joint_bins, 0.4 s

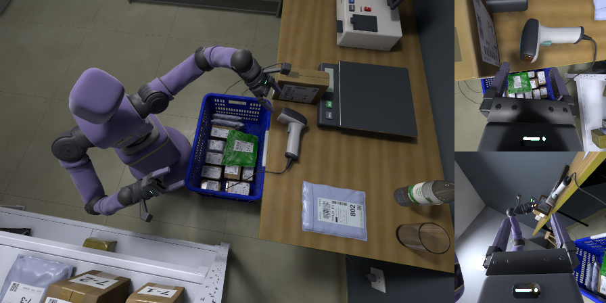R joints 64 23 -39 121 -108 22 -127, 428 75 835, 30 90 32, 51 13 -85, 68. L joints 37 100 19 87 78 -85 26, 408 489 858, 60 37 -71, 53 -85 0, 68. Torso joints 26. Camera 640 143 1456, -28 18 -94, 58 81 -2

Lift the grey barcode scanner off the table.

130 127 128 132 118 130 138 255 138 124 127 131 124 121 127 255 119
